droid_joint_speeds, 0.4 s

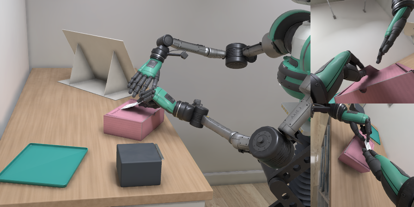R joints 52 47 -39 84 81 -73 -48, 566 -239 950, 12 -7 -99, 40 92 -2, 30, tips 56 104 74, 27 143 97, 4 154 102, -18 145 97, -40 123 85. L joints 36 14 -64 87 -73 -46 108, 584 -80 965, 86 -29 -41, -43 2 -90, 0, tips 15 -40 123, 17 -52 125, 6 -45 66, -10 -42 58, -21 -40 53. Torso joints 293. Base. Camera 472 1246 1403, 4 -95 -31, -100 -6 5

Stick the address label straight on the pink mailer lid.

[0.04, -0.14, -0.07, -0.06, -0.10, 0.04, 0.06, 0.69, 0.000, 0.000, 0.000, 0.000, 0.000, 0.000, 0.000, 0.000, 0.000, 0.000, 0.000, 0.000, 0.000, 0.000, 0.000, -0.03, 0.01, -0.02, -0.04, -0.06, -0.01, 0.06, 1.00, -0.002, 0.010, 0.003, -0.002, -0.017, 0.005, 0.000, 0.000, 0.000, 0.000, 0.000, -0.002, 0.000, 0.000, 0.000, 0.000, 0.000, 0.000, 0.000]
